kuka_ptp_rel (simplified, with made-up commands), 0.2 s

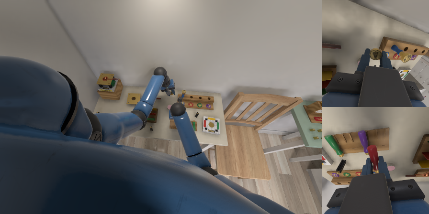R joints -43 10 92 -9 -91 -160, 439 70 858, 25 0 -97, -36 93 -9, 18. L joints 4 22 73 20 -87 23, 602 176 861, 15 -33 -93, 41 -84 36, 29. Torso joints 737. Base. Camera 89 27 1643, 43 19 -88, 41 -91 0

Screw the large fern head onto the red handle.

R: PTP_REL {A1 -0.87, A2 -4.46, A3 4.41, A4 -9.21, A5 7.76, A6 -3.12}
R: GRIP(0.0)
L: PTP_REL {A1 0.36, A2 -4.35, A3 7.20, A4 8.31, A5 0.60, A6 16.76}
L: GRIP(24.7)
